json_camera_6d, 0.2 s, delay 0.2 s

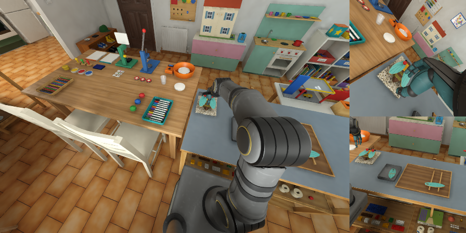R 198 -98 693, -1 60 80, 16 -79 60, 41, tips 13 12 105, 18 66 106, 3 66 106. Base. Camera 672, 0 -60 -80
{"arm": {"position": [0.198, -0.098, 0.693], "rotation": [-0.988, -0.129, 0.089, 0.156, -0.787, 0.596], "gripper": 0.041, "thumb": [0.013, 0.012, 0.105], "index": [0.018, 0.066, 0.106], "middle": [0.003, 0.066, 0.106]}, "base": [0.000, 0.000, 0.000]}

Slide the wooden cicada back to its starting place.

{"done": true}
